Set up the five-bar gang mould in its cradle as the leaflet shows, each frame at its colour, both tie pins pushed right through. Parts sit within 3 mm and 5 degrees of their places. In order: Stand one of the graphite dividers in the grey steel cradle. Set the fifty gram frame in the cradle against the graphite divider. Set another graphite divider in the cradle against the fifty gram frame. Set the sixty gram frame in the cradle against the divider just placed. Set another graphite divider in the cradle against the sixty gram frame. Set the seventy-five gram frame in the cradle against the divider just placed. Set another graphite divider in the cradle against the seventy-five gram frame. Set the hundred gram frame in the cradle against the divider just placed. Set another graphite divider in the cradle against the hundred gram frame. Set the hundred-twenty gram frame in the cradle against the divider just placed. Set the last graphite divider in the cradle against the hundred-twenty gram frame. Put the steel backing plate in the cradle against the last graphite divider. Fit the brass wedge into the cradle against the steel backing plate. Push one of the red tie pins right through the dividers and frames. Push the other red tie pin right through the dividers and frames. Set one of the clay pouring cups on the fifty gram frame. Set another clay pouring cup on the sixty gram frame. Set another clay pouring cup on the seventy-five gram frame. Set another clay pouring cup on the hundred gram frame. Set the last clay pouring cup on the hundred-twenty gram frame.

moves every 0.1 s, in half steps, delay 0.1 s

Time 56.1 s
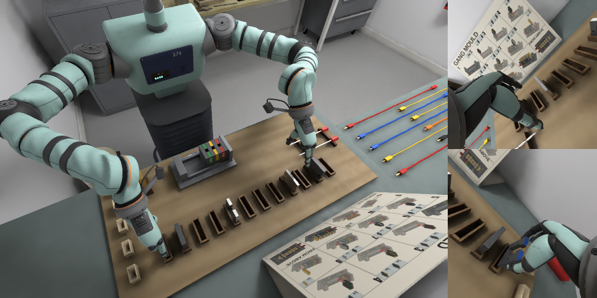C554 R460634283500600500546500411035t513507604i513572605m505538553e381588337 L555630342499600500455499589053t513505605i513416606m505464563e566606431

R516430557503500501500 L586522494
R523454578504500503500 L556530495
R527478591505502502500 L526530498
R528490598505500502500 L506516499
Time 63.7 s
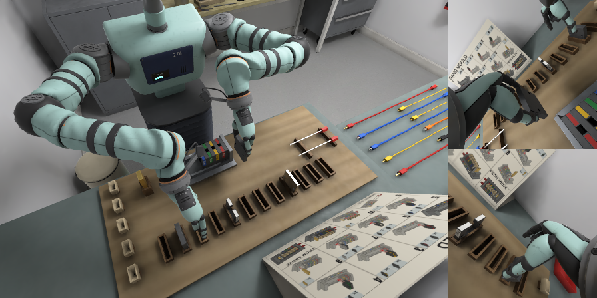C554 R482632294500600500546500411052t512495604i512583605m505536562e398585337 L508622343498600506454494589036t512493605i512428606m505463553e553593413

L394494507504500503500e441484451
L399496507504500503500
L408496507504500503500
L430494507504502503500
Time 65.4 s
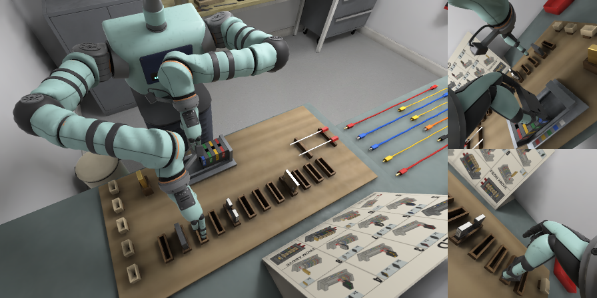C554 R482631295500600500546500411052t512495604i512583605m505536562e398585337 L476626345493599510455488589036t512493605i512428606m505463553e533586398

L506560504e511560499
L504540507
L504518507
L505504502
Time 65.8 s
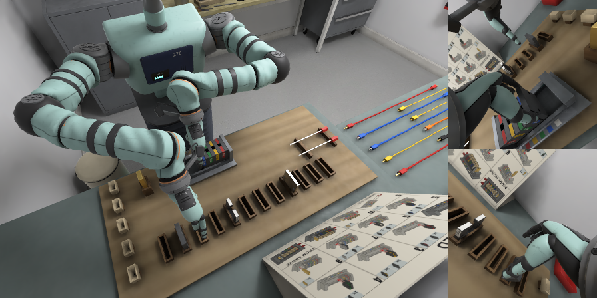C554 R482632294500600500546500411052t512495604i512583605m505536562e398585337 L477637346492599510455488589036t512493605i512428606m505463553e536596398

L506500499
L504502505495500498500
L503506510491500495500
L499508512488500493500
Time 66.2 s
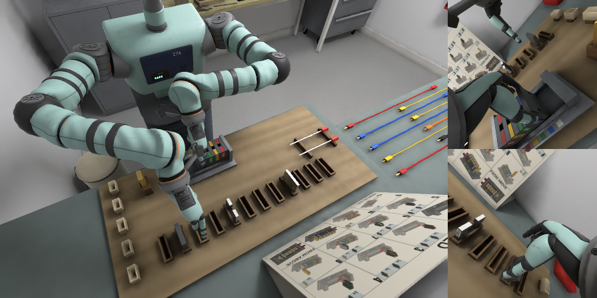C554 R482631295500600500546500411052t512495604i512583605m505536562e398585337 L478639346493599507455490589036t513493605i513428606m505463553e537598399

L496510511486500494500
L495508509489500496500
L496506506494500496500
hold
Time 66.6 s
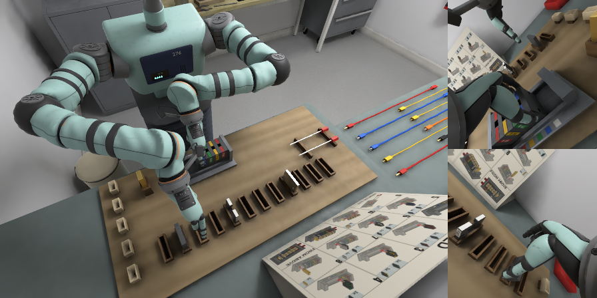C554 R482632295500600500546500411052t512495604i512583605m505536562e398585337 L478641347497600499455500589036t513493605i513428606m505463553e537599399

L499498503
hold
hold
R519496511 Lt500491500i500508500
R537496522 Lt500499500i500500501
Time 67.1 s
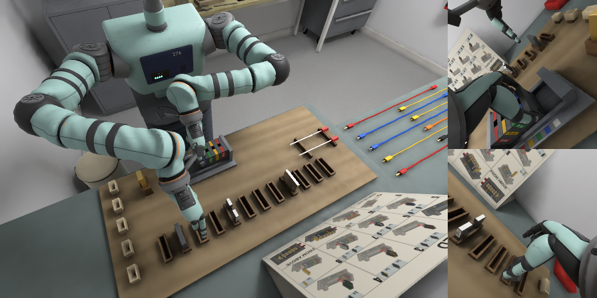C554 R482632295500600500546500411052t512495604i512583605m505536562e398585337 L477641347498600498455500589036t513493605i512428606m505463553e537599399

R558496532 L502496504t500501500i500499500
R575498539 L502494504t500502500i500499500
R577506540 L501494502t500502500i500499500
R568516538 L499490503t500503500i500498500
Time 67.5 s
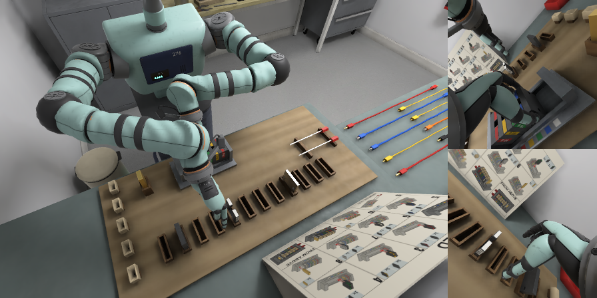C554 R494632300500600501546501411052t512495604i512583605m505536562e409584338 L478641347498600499455500589038t513495605i512426606m505463553e537599399

R544524527497502499500 L499470503t500510500i500492500m500501503
R520526515e524528504 L504450503i500491500m500501506
R505516506 L526440507m500501506
L555442513m500500505
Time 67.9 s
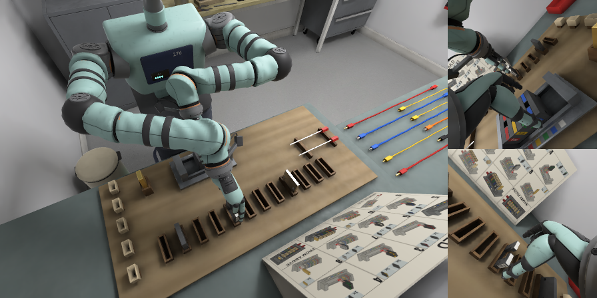C554 R504638306500600500545500411052t512495604i512583605m505536562e419588341 L479634347498600498455500589052t512505605i512417606m505464557e537594399

R499496503 L582462518m500500504e564502549
L602486522502500499500e571524559
L609500518
L607504510
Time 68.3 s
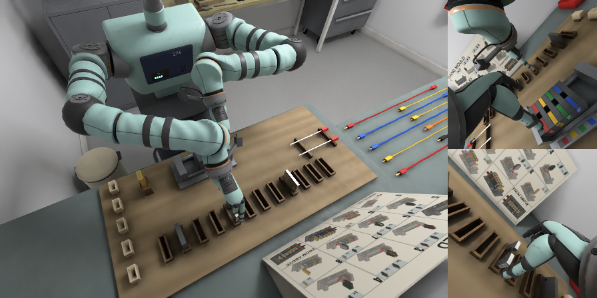C554 R504638306500600499545499411052t512495604i512583605m505536562e419588341 L498628351498600499455500589053t512506605i512418606m505464562e550593409

L606504497501500497500
L602502486
L599502470501498497500
L594504456
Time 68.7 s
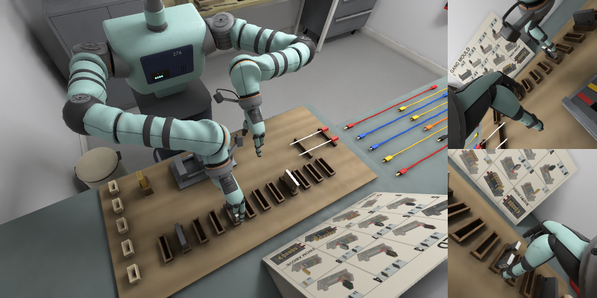C554 R504638306500600499545499411052t512495604i512583605m505536562e419588341 L522629349498600499455500589053t512506605i512418606m505464562e561599423

L588504444
L581506434
L572516434499500498500
L560528442
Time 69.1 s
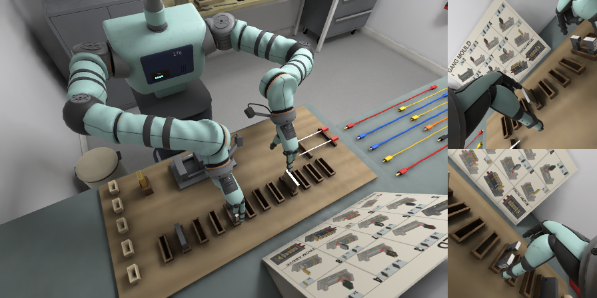C554 R504638306500600499545499411052t512495604i512583605m505536562e419588341 L541631336498600500455499589053t512506605i512418606m505464562e562603424

L537534462
L514534484
L502520495
hold
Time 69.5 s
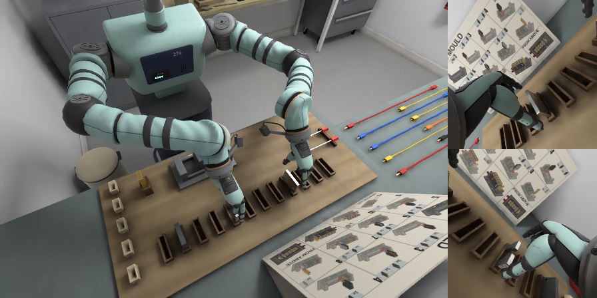C554 R505638306500600499545500411052t512495604i512583605m505536562e419588341 L549639329499600500455499589053t512506605i512418606m505464562e559608421

hold
hold
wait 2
R496498502
hold
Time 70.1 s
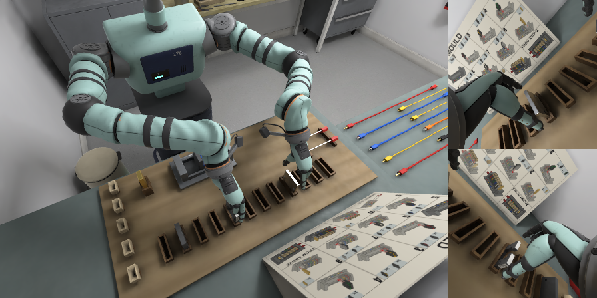C554 R504638306500600499545500411052t512495604i512583605m505536562e419588341 L549639329499600500455500589053t512506605i512418606m505464562e559609421

hold
hold
R496510502t500506500i500495500
R496524502502498499500t500511500i500489500
R496528502t500512500i500489500
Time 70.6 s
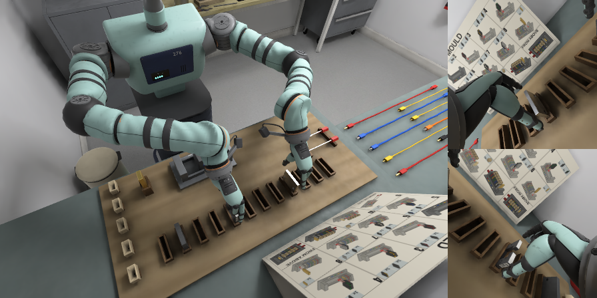C554 R504639306500600499545499411051t512496605i512582605m505536562e419589340 L549639329499600500455500589053t512506605i512418606m505464562e559609421

R498522501t500511500i500489500
R498512501t500501500i500499500
Rt501508500i501493500m500500498
Rt501514499i502487499m500500497
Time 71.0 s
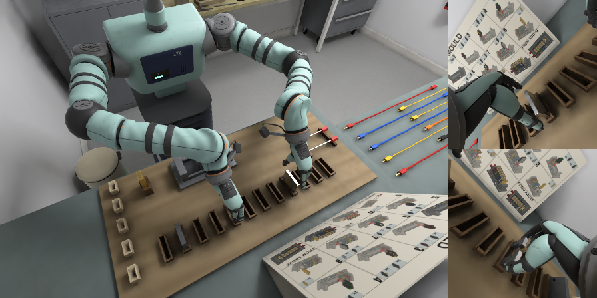C554 R504644306500600500546500411037t512505605i512573605m505536562e419592340 L549639329499600500455500589053t512506605i512418606m505464562e559609421

R497498504t501517499i502484499
Rt500518498i501483498m500500497
Rt501517498i501482498m500500497
hold
Rm500500497
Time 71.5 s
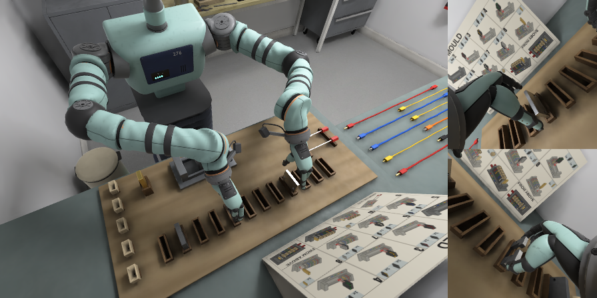C554 R504644306500600500546500411035t513507604i513572605m505536558e419592340 L549639329499600500455500589053t512506605i512418606m505464562e559609421

hold
hold
Rm500500498
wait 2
R498494501m500501498
R498478501
R496458502
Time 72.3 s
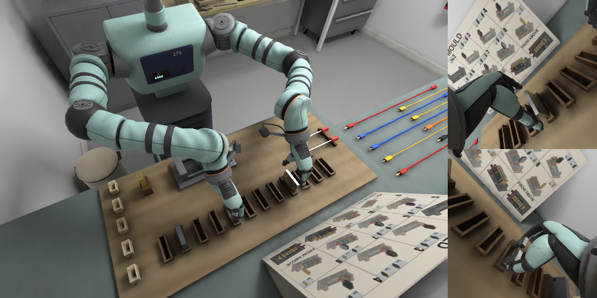C554 R504644306500600500546500411035t513507604i513572605m505537554e419592340 L549639329499600500455500589053t512506605i512418606m505464562e559609421

R495432504
R492410511501500502500
R474414533504500503500
R455432558505500502500
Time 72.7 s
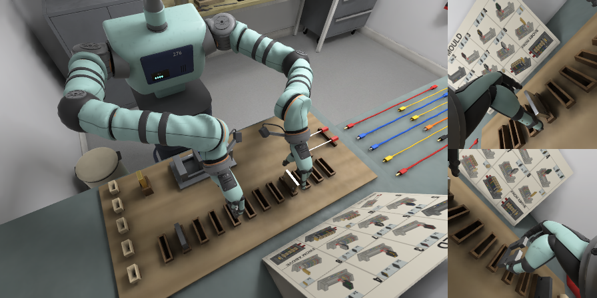C554 R504631307500600500546501411035t513507604i513572605m505537553e418584341 L549639329499600500455500589053t512506605i512418606m505464562e559609421

R439460572505500502500
R432482580506500504500e438482492
R432494584507500505500
R432498584507500505500
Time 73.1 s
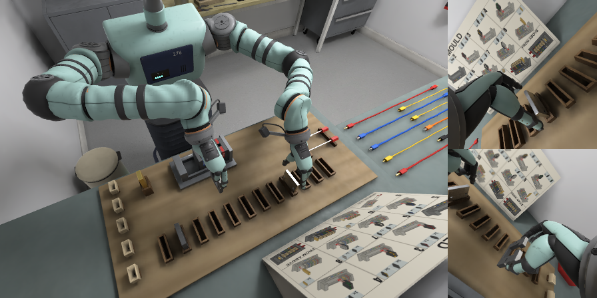C554 R492621321499600504546504411035t513507604i513572605m505537553e406575340 L549639329499600500455500589053t512506605i512418606m505464562e559609421

R434498583508500503500
R439498576508500503500
R453498559507500505500
R468500540507500505500
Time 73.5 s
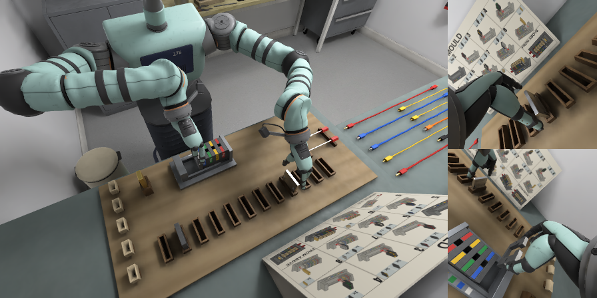C554 R478621339497600508546509411035t513507604i513572605m505537553e395572340 L549639329499600500455500589053t512506605i512418606m505464562e559609421

R484500521
hold
hold
hold
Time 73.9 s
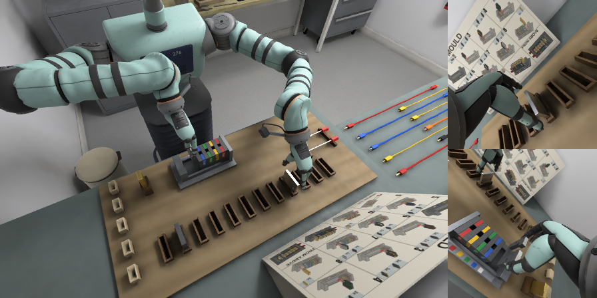C554 R474622344495599511545512412035t513507604i513572605m505537553e392571341 L549639329499600500455500589053t512506605i512418606m505464562e559609420

R500522504
R504548507498502501500
R504560505
R504558503
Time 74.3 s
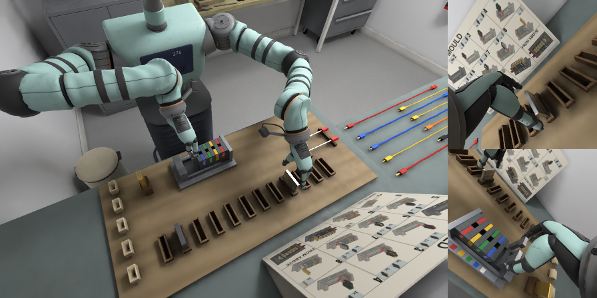C554 R474625344494599511545512412035t513507604i513572605m505537553e394573340 L549639329499600500455500589053t512506605i512418606m505464562e559609421

R503542505
R503520505
R505506502
R504500500
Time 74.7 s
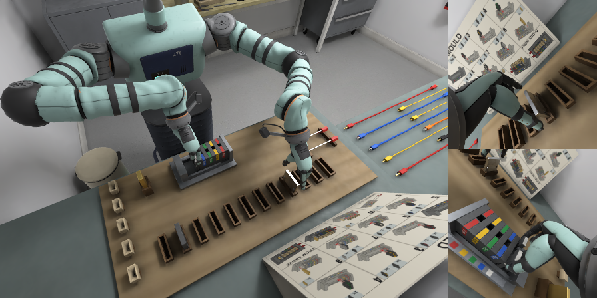C554 R475637345494599511545512411035t513507604i513572605m505537553e396578338 L549639328499600500455500589053t512506605i512418606m505464562e559609421

R504502503495500498500
R504506507491500495500
R498510510488500493500
R495512512486500494500t505518499
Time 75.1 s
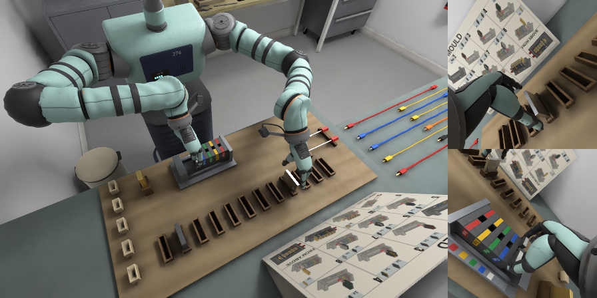C554 R476638345495600507545508411035t511507604i512572605m505537553e398578338 L549639328499600500455500589053t512506605i512418606m505464562e559609420

R496510511489500496500
R497506508494498496500
R498502505
R500500504500500500500
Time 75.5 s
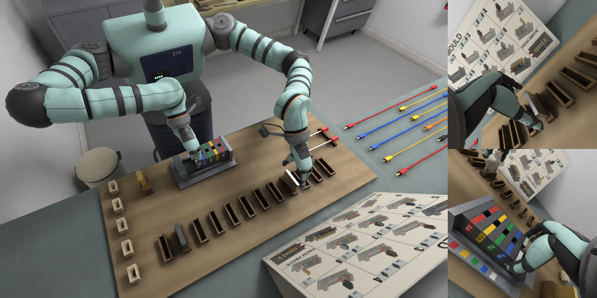C554 R475641346499600499545500411035t512507604i512572605m505537553e398579338 L549639329499600500455500589053t512506605i512418606m505464562e559609420

hold
R500498504
Rt502513499i501487499
Rt500504500i500495500
Rt500499500i500501500
R499496503t500498500
R499494503t501498500i501501500
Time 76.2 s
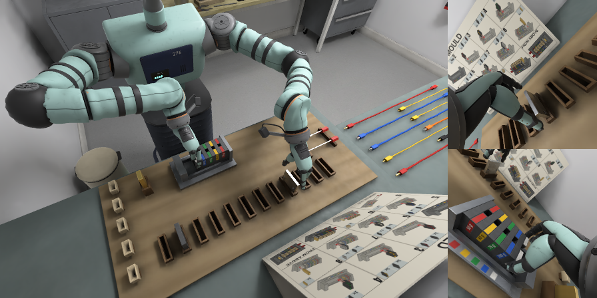C554 R475641346500600499545500411036t512506604i512573605m505537553e398579338 L549639329499600500455500589053t512506605i512418606m505464562e559609421

Rt501497500i501501500
R499490503t500495500i500505500m500500502
R498474501t500490500i500511500m500499505
R496458497m500500506
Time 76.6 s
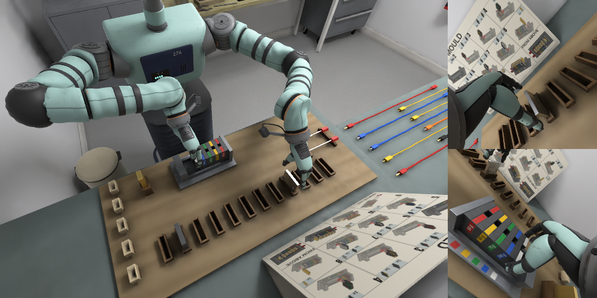C554 R476640346499600499545500411041t512503604i512576605m505537553e398578338 L549639329499600500455500589053t512506605i512418606m505464562e559609421

R496444482i501505500m500500505
R495440462i501499500m500500505
R493460435
R491486413i500499500m500500503e468524493
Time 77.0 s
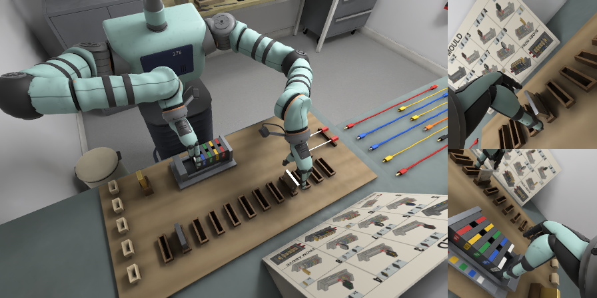C554 R475629342499600499545500411054t512495604i513585605m505537559e394573340 L549639329499600500455500589053t512506605i512418606m505464562e559609421

R489500405e471528492
R490504402e481524494
R490502407499500498500
R488506408
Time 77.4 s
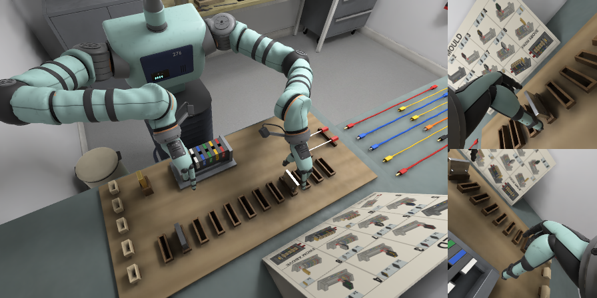C554 R473628321499600500545501411053t512495604i513584605m505537562e388577339 L549639328499600500455500589053t512506605i512418606m505464562e559609421

R489506405
R492508406
R492518415
R492526428
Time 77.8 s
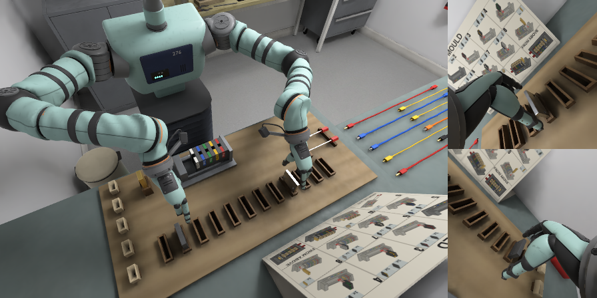C554 R472630300500600501545501411053t512495604i513584605m505537562e387582337 L549639329499600500455500589053t512506605i512418606m505464562e559609421

R494530456
R497528481
R500516496
hold
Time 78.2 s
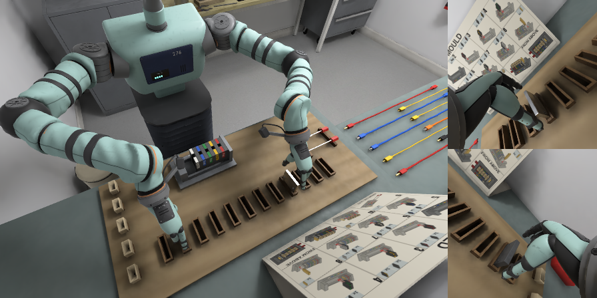C554 R470637289500600500545501411053t512495604i513584605m505537562e389587336 L549639328499600500455500589053t512506605i512418606m505464562e559609421

R500498504500500500500
hold
R499500503t501503500i500497500
R499510503t501509500i500491500
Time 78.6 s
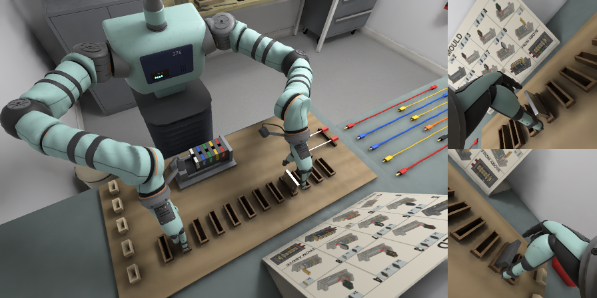C554 R471638289500600500545500411053t512495604i513584605m505537562e389587336 L549639329499600500455500589053t512506605i512418606m505464562e559609421

R500522504t501512500i500488500
R502528504t500511500i500488500
R501526502t500501500i500499500
R499514503t500501500i500497500m500500499
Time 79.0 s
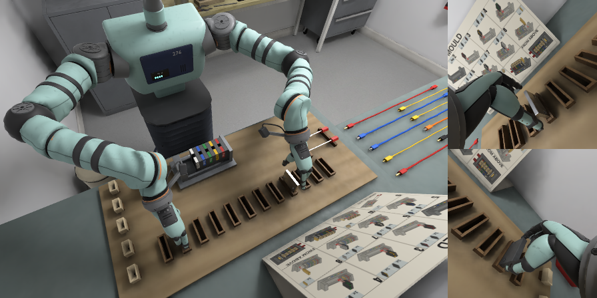C554 R471642289500600500545500411038t513505605i513574605m505537562e390590336 L549639329499600500455500589053t512506605i512418606m505464562e559609421

R499502503t500508500i500491500m500500497
Rt500514500i501485500
Rm500500497
Rt501517498i502482498m500500497
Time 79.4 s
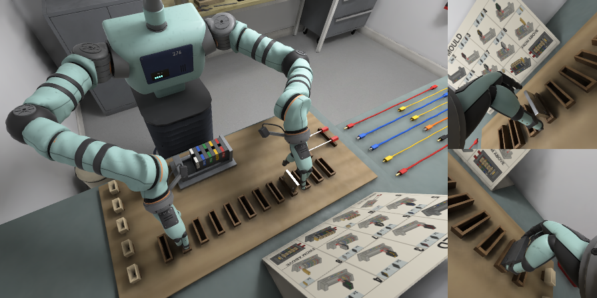C554 R471645289500600500545500411035t513506605i513572606m505537560e390591336 L549639329499600500455500589053t512506605i512418606m505464562e559609421

Ri501482498
Rm500500497
hold
hold
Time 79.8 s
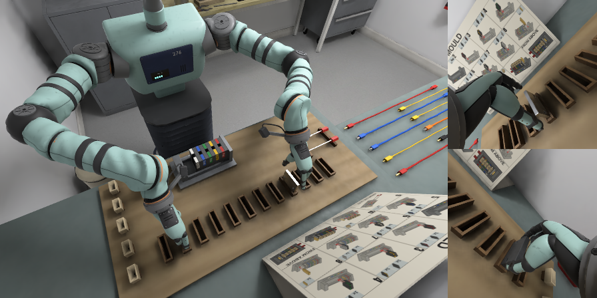C554 R471645289500600500545500411035t513507604i513572605m505537556e390591336 L549639328499600500455500589053t512506605i512418606m505464562e559609421

Rt501516499m500500498
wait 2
Rm500501498
R497494504
R497480504
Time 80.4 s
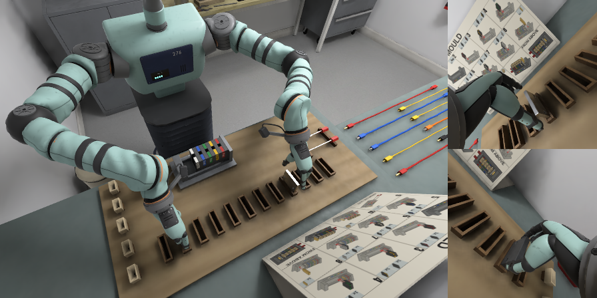C554 R471645289500600500545500411035t513507605i512572605m505537554e390591336 L549639329499600500455500589053t512506605i512418606m505464562e559609421

R499462503
R500436504
R498418510
R500416531503500501500
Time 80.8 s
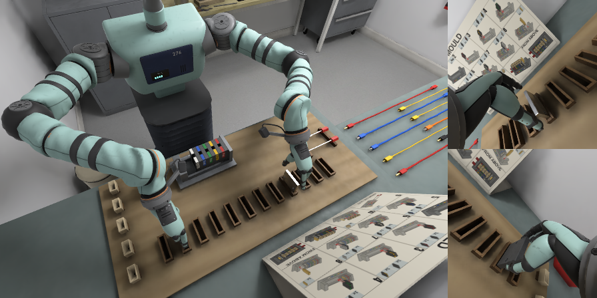C554 R471637289500600500545500411036t513506605i512571605m505538553e390587336 L549639328499600500455500589053t512506605i512418606m505464562e559609421

R501428557504500503500
R501452580504500503500
R500476596505500502500
R500490600506500504500
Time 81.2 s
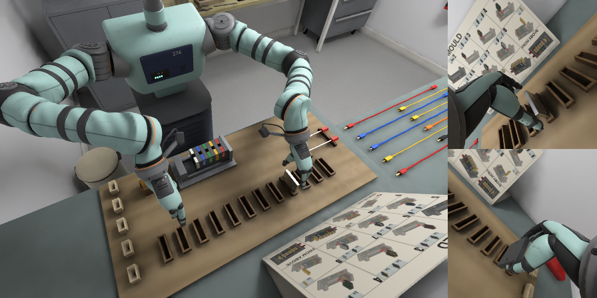C554 R471623300499600502545502411036t513506605i512571605m505538553e387578338 L549639329499600500455500589053t512506605i512418606m505464562e559609421

R501496602506500504500
R501496602506500504500
R501496602506498504500
R501498598505498502500t500517498
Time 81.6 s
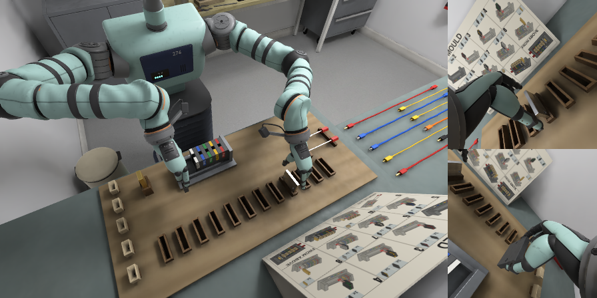C554 R471622322497600505545506411036t513506605i512571605m505538553e386573340 L549639329499600500455500589053t512506605i512418606m505464562e559609421

R501498589507500501500e516494501
R500498569508500503500e520500499
R500498545506500504500
R500498522
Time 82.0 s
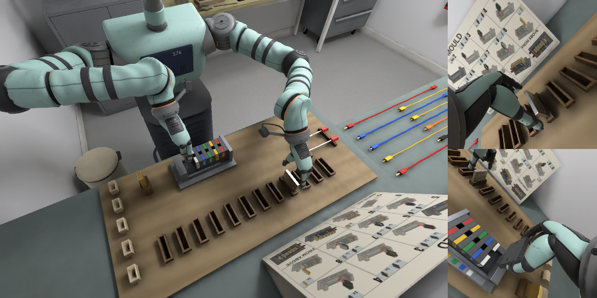C554 R471622340495599509545511412036t513506604i512571605m505538553e389570341 L549639329499600500455500589053t512506605i512418606m505464562e559609420

R500496509
hold
hold
R501526502499500503500
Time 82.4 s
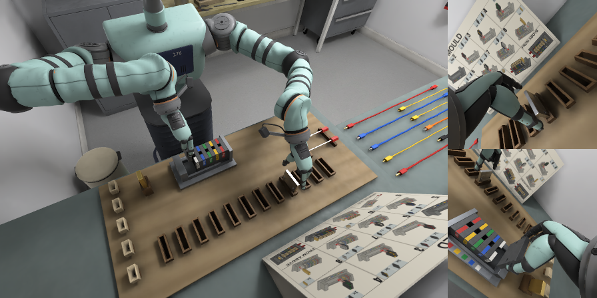C554 R472622343494599511545512412036t513506604i512571605m505538553e390570341 L549639329499600500455500589053t512506605i512418606m505464562e559609420

R504554503497500504500
R505564502
R504560503
R502540504500500500500
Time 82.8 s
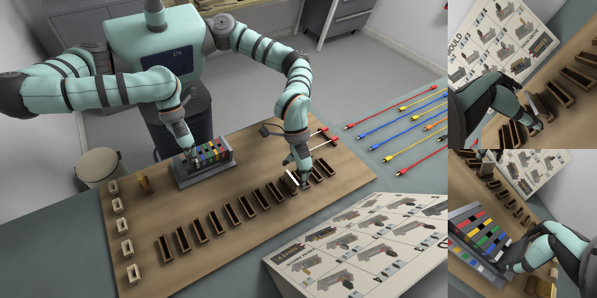C554 R472632343493599510545512412036t513506604i512571605m505538553e393574339 L549639329499600500455500589053t512506605i512418606m505464562e559609420

R502518504
R504506503
R504500500
R504502503495500498500
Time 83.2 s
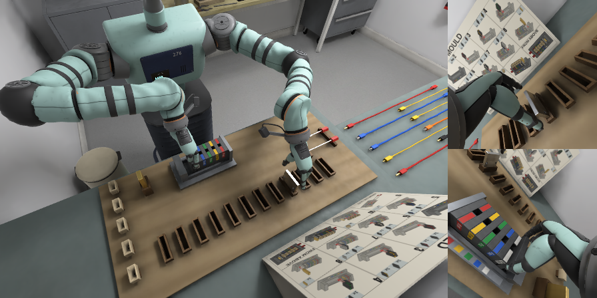C554 R473638343492599510545512412036t513506604i512571605m505538553e395578338 L549639329499600500455500589053t512506605i512418606m505464562e559609420

R502504508491500495500
R498508510488500493500
R495510512488500493500
R495510509491500495500
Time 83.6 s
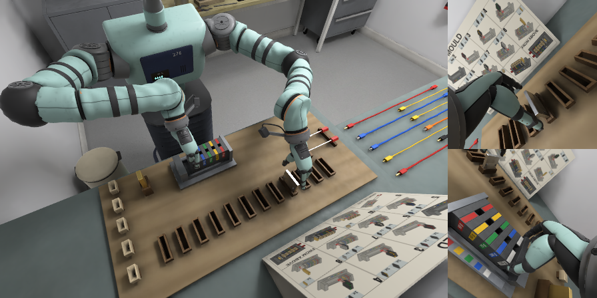C554 R474639344495600505545507411036t511506604i512571605m505538553e396578338 L549639329499600500455500589053t512506605i512418606m505464562e559609420

R496508506495500498500
R495502504497500499500
R497498504
hold
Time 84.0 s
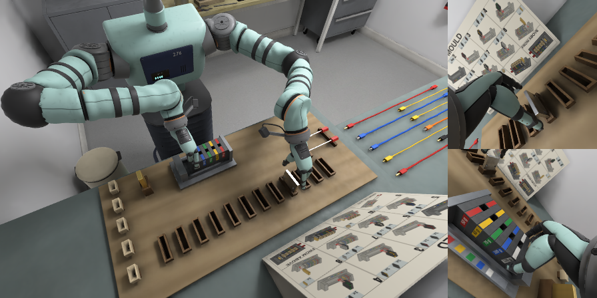C554 R473641345498600499545500411035t512507604i512572605m505538553e396578338 L549639329499600500455500589053t512506605i512418606m505464562e559609420

hold
R496488502
R496474502
R494462501
R490454498
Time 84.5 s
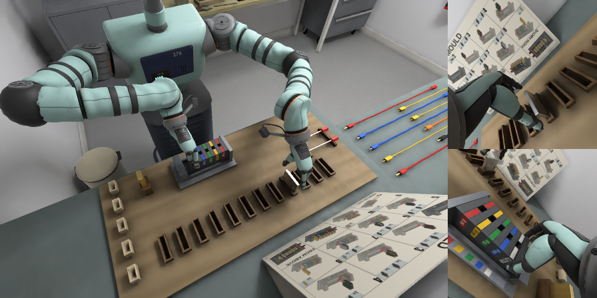C554 R473639345498600499546500411035t512507604i512572605m505538553e395577338 L549639328499600500455500589053t512506605i512418606m505464562e559609420

R492440497
R496434500
R498444501
R498458501
